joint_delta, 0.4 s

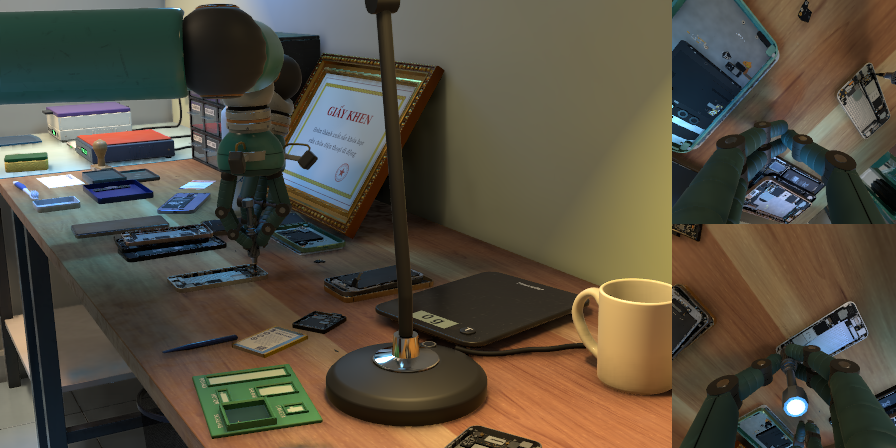R joints 107 53 -78 100 89 -83 -78, 513 -101 64, 1 0 -100, -85 53 -1, 3, tips 0 -10 145, 12 10 146, -12 12 146. L joints 105 33 -73 58 -79 91 -91, 563 42 38, -28 -12 -95, -70 -65 29, 0, tips 0 6 145, 12 -4 146, -12 -3 146. Torso joints 382. Base. Camera 71 -1256 391, 43 87 -25, 90 -45 -2

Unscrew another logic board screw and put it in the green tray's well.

R502496498491501499014497t500521489i500488495m500481492 L502501501501500501501500t500498499i500502499m500502500 T499 B500500500
